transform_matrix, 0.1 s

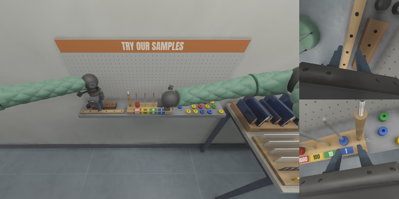R 690 -103 89, 58 0 -82, 0 -100 0, 41. L 705 328 60, 0 -1 -100, 100 0 0, 34. Base. Head 0 44. Camera 146 2 671, 72 -1 -70, -1 -100 0
right matrix: 0.816 -0.003 0.578 0.690 -0.003 -1.000 -0.001 -0.103 0.578 -0.001 -0.816 0.089; gripper: 0.041
left matrix: 0.004 1.000 -0.001 0.705 1.000 -0.004 -0.006 0.328 -0.006 -0.001 -1.000 0.060; gripper: 0.034
base: 0.000 0.000 0.000
head: -0.009 0.764

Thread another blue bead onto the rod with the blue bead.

right matrix: 0.817 -0.004 0.577 0.693 -0.003 -1.000 -0.003 -0.161 0.577 0.001 -0.817 0.086
left matrix: 0.004 1.000 -0.002 0.705 1.000 -0.004 -0.006 0.328 -0.006 -0.002 -1.000 0.060
head: -0.007 0.763
